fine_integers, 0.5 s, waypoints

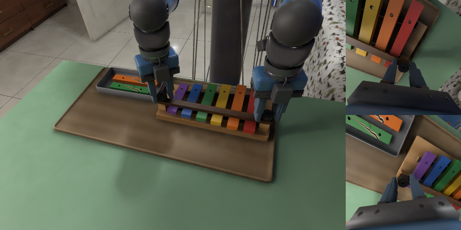R 475 -196 85, 0 0 -100, -45 90 0, 34. L 527 66 85, 0 -1 -100, -9 100 -1, 33. Base. Camera 938 -67 515, -67 -15 -73, -14 99 -8
47453,-19605,8513,-7171,30546,49,3364,52657,6565,8506,1349,-31371,87,3349,0,0,0

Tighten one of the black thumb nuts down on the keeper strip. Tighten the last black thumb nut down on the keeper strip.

47403,-19579,8520,-22854,21445,-52,3363,52628,6570,8565,18554,-25371,51,3349,-2,-3,-1
